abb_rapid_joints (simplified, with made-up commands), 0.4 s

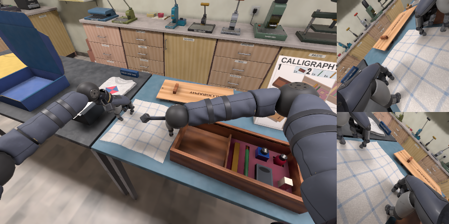R joints 84 34 -102 114 41 -82 99, 521 -103 15, 1 0 -100, 98 -18 1, 24, tips 15 20 124, 15 75 126, 6 43 75, -10 40 66, -21 39 59. L joints 65 29 -66 74 76 -58 -17, 644 92 15, 1 0 -100, -59 81 -1, 25, tips 15 -19 124, 15 -74 125, 6 -43 75, -10 -40 66, -22 -39 60. Torso joints 610. Base. Head -11 45. Camera 128 -15 524, 69 -13 -71, -19 -98 0
T_ROB_R: MoveAbsJ [83.8,34.3,-102.0,114.2,40.9,-81.8,98.8], v10, fine, tool0;
T_ROB_R: g_MoveTo 24.3;
T_ROB_R: Set_thumb [14.7,19.8,123.9];
T_ROB_R: Set_index [14.9,74.7,125.6];
T_ROB_R: Set_middle [6.2,43.4,74.6];
T_ROB_R: Set_ring [-9.8,40.0,66.4];
T_ROB_R: Set_little [-20.9,39.4,59.2];
T_ROB_L: MoveAbsJ [65.2,29.1,-66.2,74.2,75.9,-58.0,-16.8], v10, fine, tool0;
T_ROB_L: g_MoveTo 24.5;
T_ROB_L: Set_thumb [15.2,-19.3,124.0];
T_ROB_L: Set_index [15.4,-74.5,125.3];
T_ROB_L: Set_middle [6.1,-43.2,74.6];
T_ROB_L: Set_ring [-9.8,-40.1,66.4];
T_ROB_L: Set_little [-21.6,-39.1,59.6];
Set_torso [610.2];
Set_base [0.0,0.0,0.0];
Set_head [-11.0,45.1];

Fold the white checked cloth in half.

T_ROB_R: MoveAbsJ [83.6,34.2,-102.2,113.9,40.9,-81.6,98.7], v10, fine, tool0;
T_ROB_R: g_MoveTo 16.7;
T_ROB_R: Set_thumb [14.6,24.8,124.1];
T_ROB_R: Set_index [14.9,68.6,125.5];
T_ROB_R: Set_middle [6.2,43.6,74.0];
T_ROB_R: Set_ring [-9.9,39.9,66.2];
T_ROB_R: Set_little [-21.1,39.1,59.3];
T_ROB_L: MoveAbsJ [65.2,28.8,-66.3,73.6,76.1,-58.0,-17.1], v10, fine, tool0;
T_ROB_L: g_MoveTo 17.3;
T_ROB_L: Set_thumb [15.2,-23.2,124.0];
T_ROB_L: Set_index [15.4,-69.0,125.3];
T_ROB_L: Set_middle [6.1,-43.7,74.4];
T_ROB_L: Set_ring [-9.8,-40.5,66.2];
T_ROB_L: Set_little [-21.3,-39.4,59.9];
Set_head [-10.9,45.1];
